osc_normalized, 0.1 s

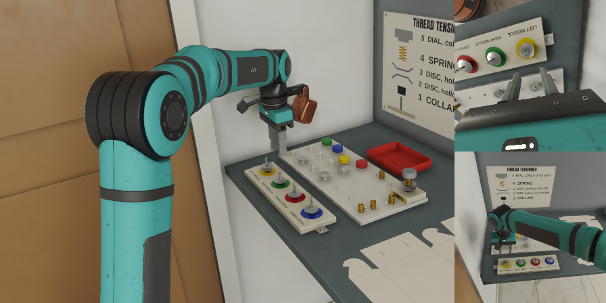R 579 553 75, 0 0 -100, -2 100 0, 39. Camera 163 -444 600, 24 87 -43, 94 -32 -14

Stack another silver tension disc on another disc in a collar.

[0.090, -0.001, -0.020, 0.000, 0.000, 0.000, 0.24]
